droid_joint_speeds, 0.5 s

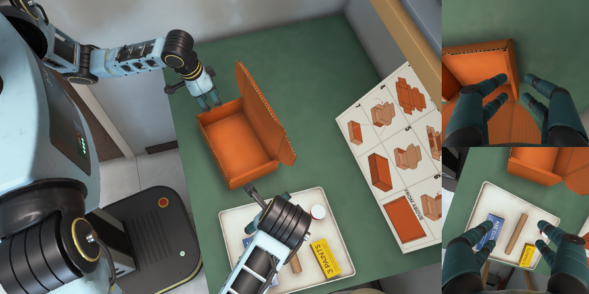R joints 7 50 -12 120 60 -95 17, 412 -260 154, 12 21 -97, 95 26 17, 70, tips 19 -43 131, 19 43 131, -19 43 131, -19 -43 131. L joints 6 19 -27 120 19 -99 -62, 424 129 107, 27 -11 -96, 13 99 -8, 25, tips 19 21 131, 19 -21 131, -19 -20 131, -19 19 131. Torso joints 763. Base. Camera 266 -381 901, 14 41 -90, 91 -40 -4

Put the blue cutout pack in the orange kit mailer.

[-0.27, 0.08, 0.06, -0.03, -0.20, -0.06, 0.45, 0.37, 0.000, 0.000, 0.000, 0.000, 0.000, 0.000, 0.000, 0.000, 0.000, 0.000, 0.000, 0.000, -0.10, 0.36, 0.39, 0.16, 0.63, -0.05, -0.70, 0.78, 0.000, 0.000, 0.000, 0.000, 0.000, 0.000, 0.000, 0.002, 0.000, 0.000, 0.000, 0.000, 0.000, 0.000, 0.000, 0.000]
